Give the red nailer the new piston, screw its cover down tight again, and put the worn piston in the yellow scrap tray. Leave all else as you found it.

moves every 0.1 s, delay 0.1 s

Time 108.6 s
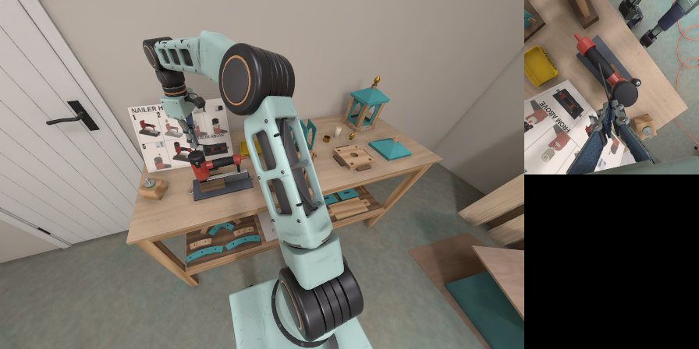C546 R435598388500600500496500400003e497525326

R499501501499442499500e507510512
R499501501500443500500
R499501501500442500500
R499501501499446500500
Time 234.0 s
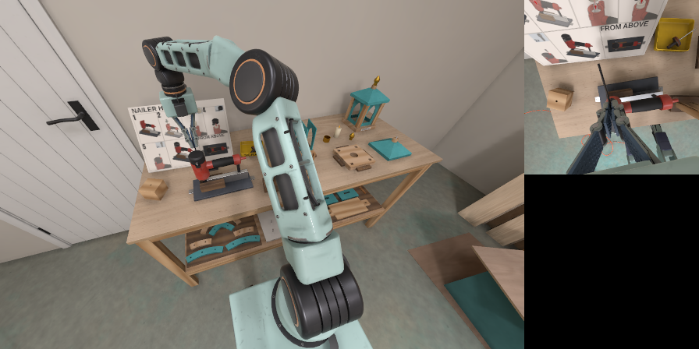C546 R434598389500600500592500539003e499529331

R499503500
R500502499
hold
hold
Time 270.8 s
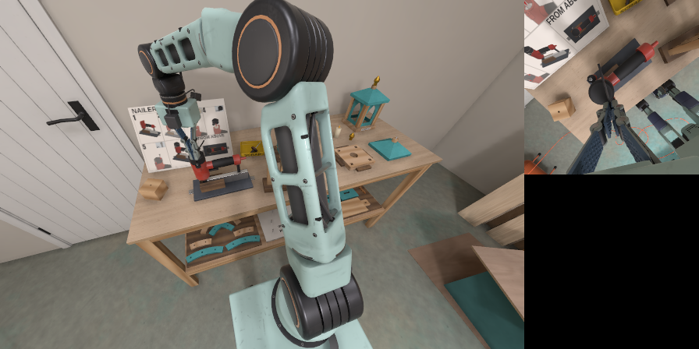C546 R440597371500600500600500497003e505514313

R499502500500466500500
R500503500
R500503500
R500503500500500500500
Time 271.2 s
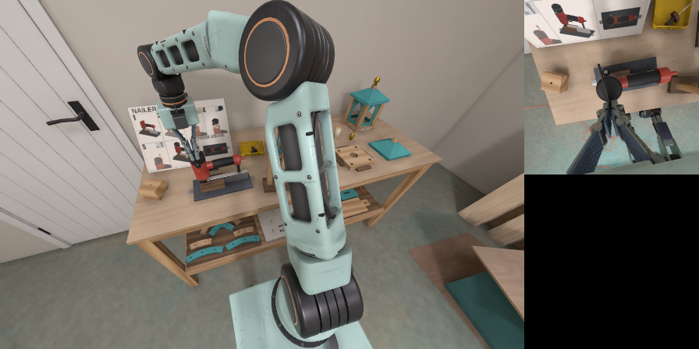C546 R440598371500600499593500537003e506515316

R500502500
hold
hold
R500501500500524500500
R501501500500549500500
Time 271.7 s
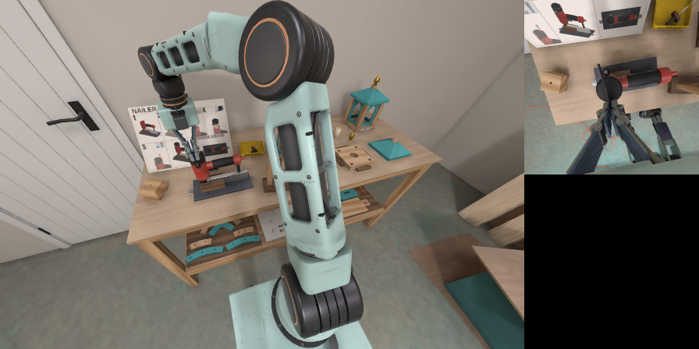C546 R440599371500600499595500532003e506515316

R501501499500557500500
R501501499500557500500
R501501499500557500500
R501501498499559500500
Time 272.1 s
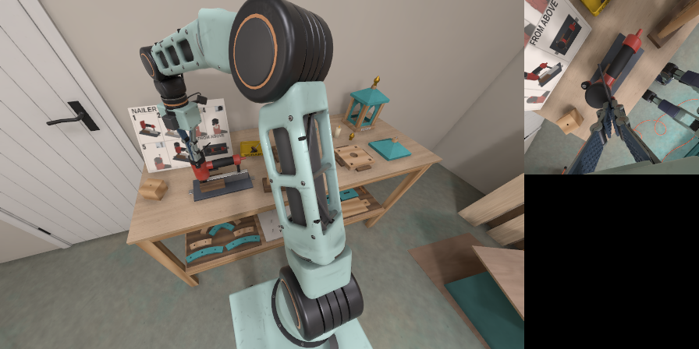C546 R440599371499600500586501449003e504514312

R501501498499558500500
R500501498499558499500
R500501498499557499500
R500501497499559500500
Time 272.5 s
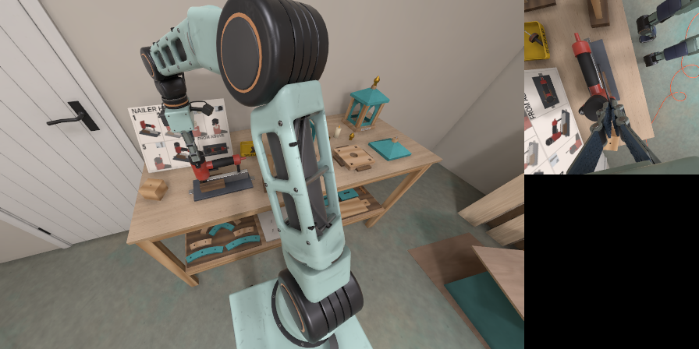C546 R441599371500600500516500401003e501512309

R499501497500558500500
R499501498499557500500
R498501498499559500500
R498501498499557500500
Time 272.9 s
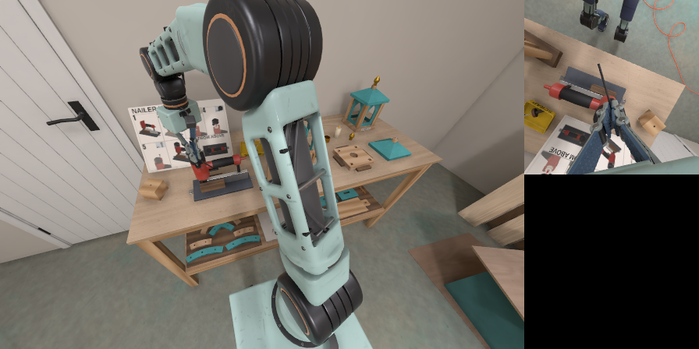C546 R441599370499600500433499426003e498512305

R498501498499557500500
R498501499499558500500
R497501499499557500500
R497501500499557500500
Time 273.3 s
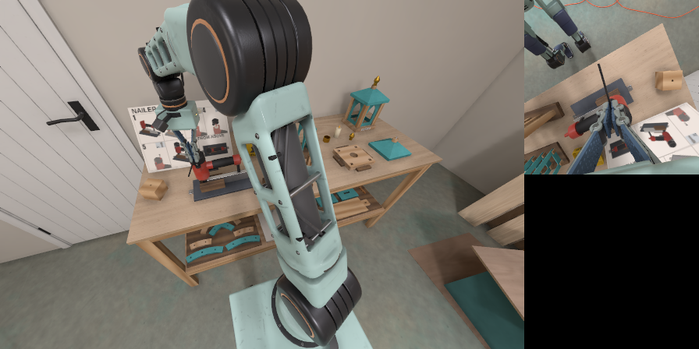C546 R440599369500600500400500504003e495512303

R497501500499559500500
R498501500500558500500
R498501501500557500500
R498501501499558500500
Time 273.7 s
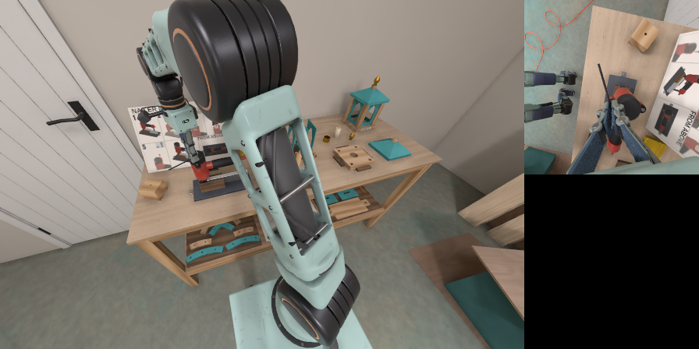C546 R439599370500600500431500573003e492512301

R499501501499558500500
R499500501500554500500
R499498501500534500500
R499496500500511500500
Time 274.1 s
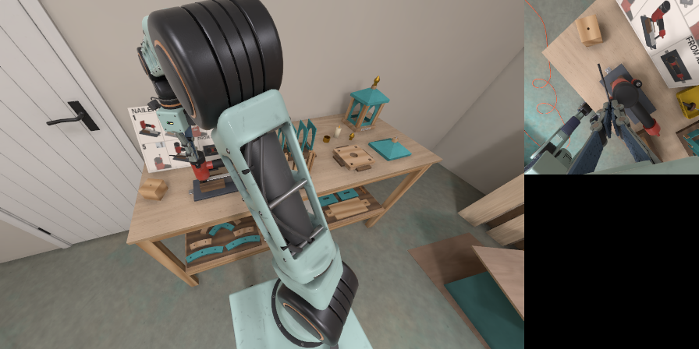C546 R439599370500600500511500599003e489513300

R499495500
R499495499500496501500
R501497500500475501500
R502499500500453500500
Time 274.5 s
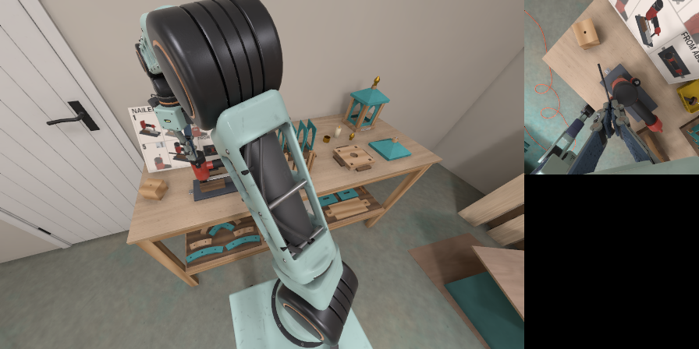C546 R439597370499600500513501599003e489513299

R501501499500444500500
R501501498500442500500
R501500498501443500500
R502500499501443500500
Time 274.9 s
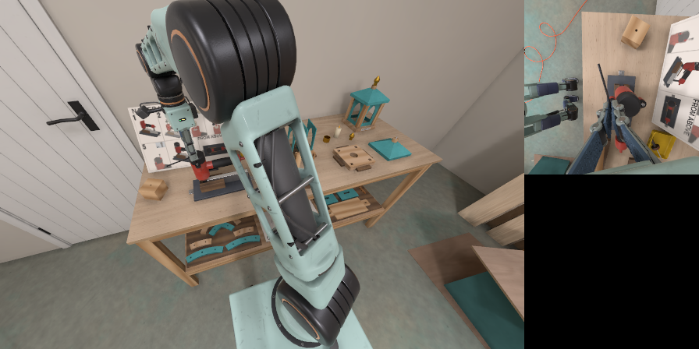C546 R439597370500600500435500576003e492512301

R502500499500442500500
R502500500500442500500
R502500500500443500500
R502500500500443500500
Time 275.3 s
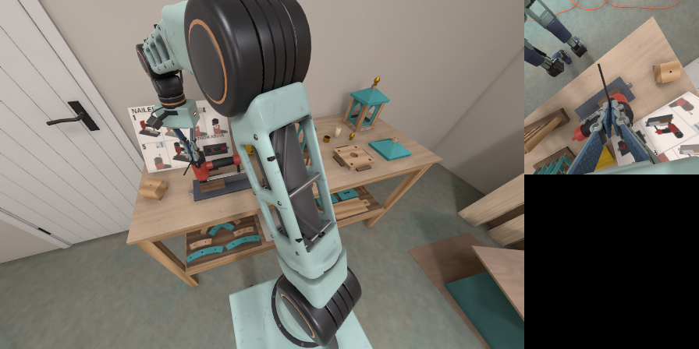C546 R440597369500600500400500508003e495512303

R502500501500442500500
R501500501500443500500
R501501501500442500500
R501501502500442500500
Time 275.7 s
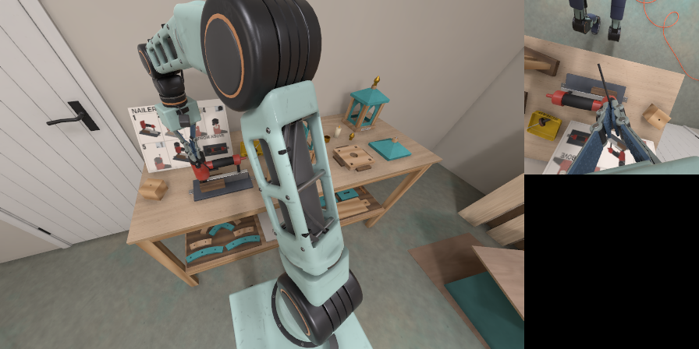C546 R441597370500600500438500421003e498512305

R501500502500443500500
R500500502500443500500
R500500502500442500500
R499500502500442501500
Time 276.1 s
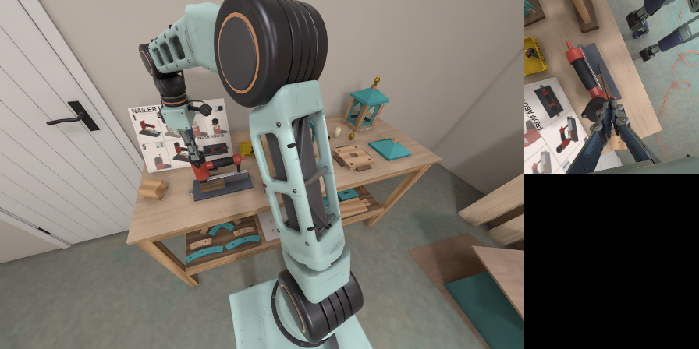C546 R441597371500600500510500401003e501512308

R499500502501441501500
R499500501501442500500
R498500501500443500500
R497500501500442500500
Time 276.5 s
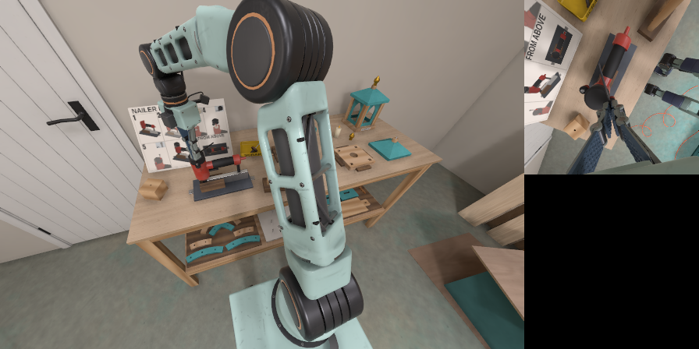C546 R440597371500600500589500454003e503513311

R498501500500441500500
R499501499501446500500
R499502500500468501500
R499503500500489501500
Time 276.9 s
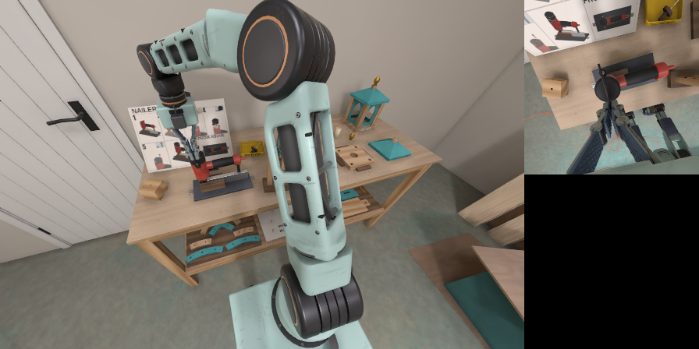C546 R440598371500600500596500528003e506515315

R500503500500498500500
R500504500
hold
hold
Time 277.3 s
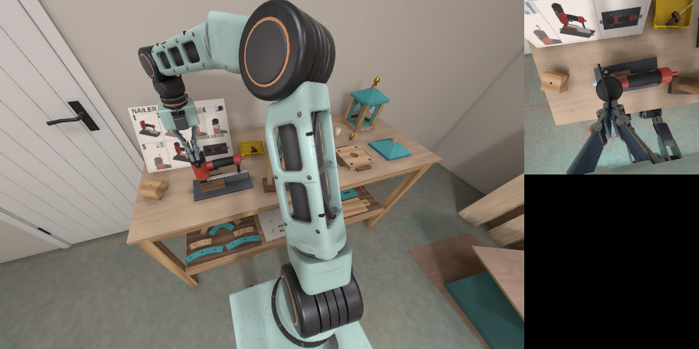C546 R440599371500600500593501537003e506515316

R500501500500525500500
R501501500500549500500
R501501499500557500500
R501501499499558500500
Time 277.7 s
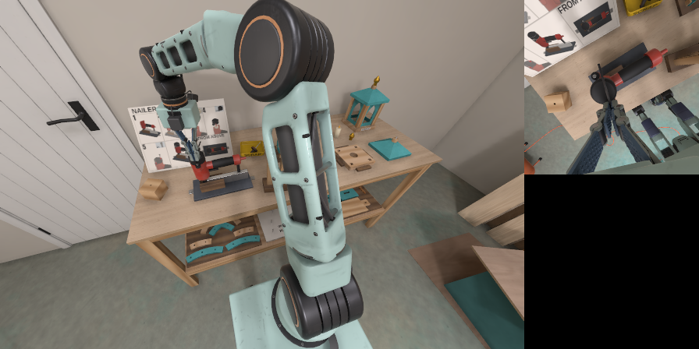C546 R440599371499600500600501491003e505514314

R501501499499559500500
R501501498499558499500
R501501498500558499500
R500501498500557500500
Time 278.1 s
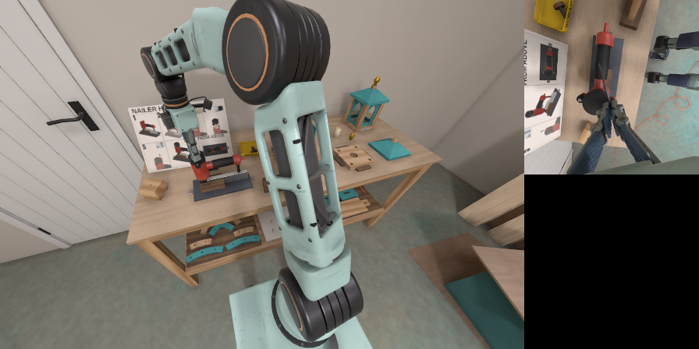C546 R441599371500600500555500416003e502513310

R500501498499557500500
R500501498499558500500
R499501498499557500500
R499501497499558500500
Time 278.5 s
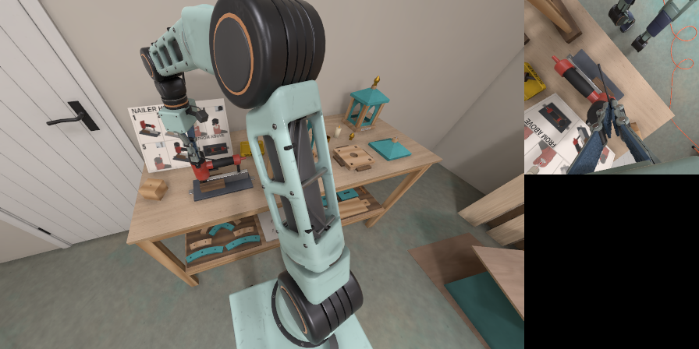C546 R441599370499600500471500404003e500512307

R498501498499557500500
R498501498499557500500
R498501498499557500500
R497501499499557500500
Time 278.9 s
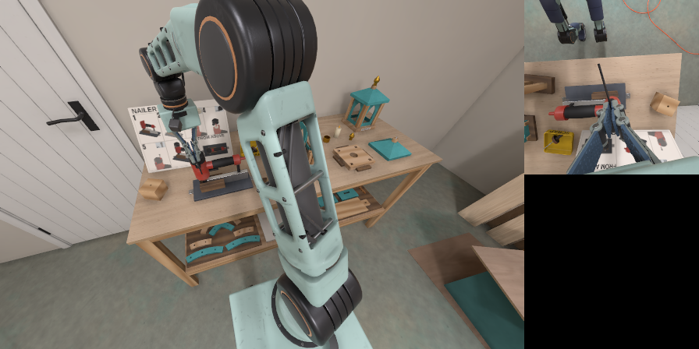C546 R440599370499600500412499452003e497512304

R497501499499557500500
R497501500499557500500
R497501500500557500500
R498501500500557500500
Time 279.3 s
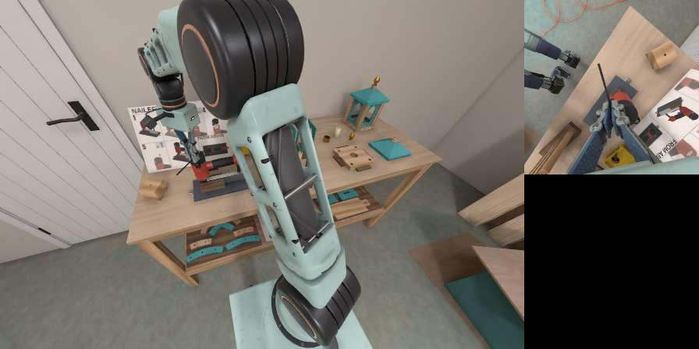C546 R439599370500600500411500547003e494512302

R498501501500558500500
R498501501499559500500
R499501501499558500500
R499500501500554500500
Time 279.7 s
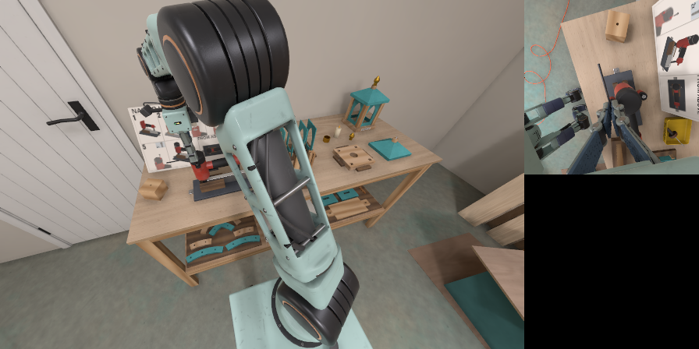C546 R439599370500600500479500598003e490513301

R499499501500534500500
R499496500500512500500
R499495500
R499495499500496501500
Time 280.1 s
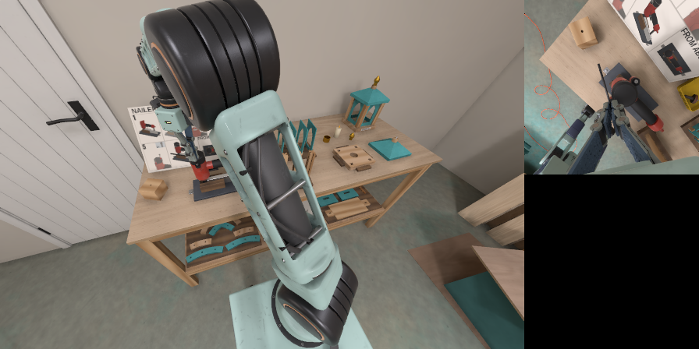C546 R439598370500600500521500598003e488513299

R501498500500475501500
R502499500500453500500
R501500499500444500500
R501501498500443500500
